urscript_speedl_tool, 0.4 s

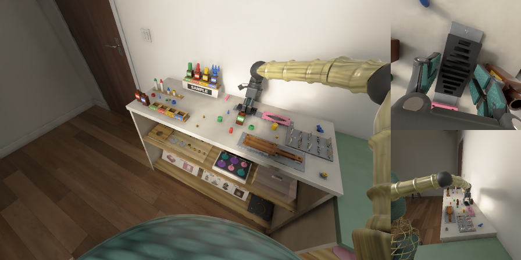R 325 555 754, 0 100 1, 49 -1 87, 67. Base. Head 10 45. Camera 592, 0 71 70, 100 0 0

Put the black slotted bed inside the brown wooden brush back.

speedl(in_tool([0.001, 0.000, 0.001, 0.00, 0.00, 0.00]), a=5)
rq_move(140)
set_base([0.000, 0.000, 0.000])
set_head([0.00, 0.00])
